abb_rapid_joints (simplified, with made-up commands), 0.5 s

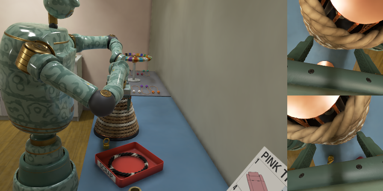R joints 73 28 -74 120 -141 107 139, 378 -29 160, -2 27 -96, 100 7 0, 90. L joints 101 47 -105 131 103 -75 20, 367 119 161, 2 -27 -96, -100 -8 0, 90. Torso joints 302. Base. Camera 422 -1169 598, 7 95 -31, 100 -5 6
T_ROB_R: MoveAbsJ [72.8,28.3,-74.2,120.2,-140.7,106.7,139.0], v10, fine, tool0;
T_ROB_R: g_MoveTo 90.3;
T_ROB_L: MoveAbsJ [100.5,47.4,-105.1,131.1,103.0,-74.7,19.8], v10, fine, tool0;
T_ROB_L: g_MoveTo 90.2;
Set_torso [302.3];
Set_base [0.0,0.0,0.0];

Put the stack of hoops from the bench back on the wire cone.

T_ROB_R: MoveAbsJ [71.7,29.5,-73.3,120.9,-140.1,105.2,138.3], v10, fine, tool0;
T_ROB_R: g_MoveTo 108.3;
T_ROB_L: MoveAbsJ [99.5,49.4,-104.4,131.9,102.1,-72.9,17.8], v20, fine, tool0;
T_ROB_L: g_MoveTo 108.2;
Set_base [0.1,0.0,0.0];
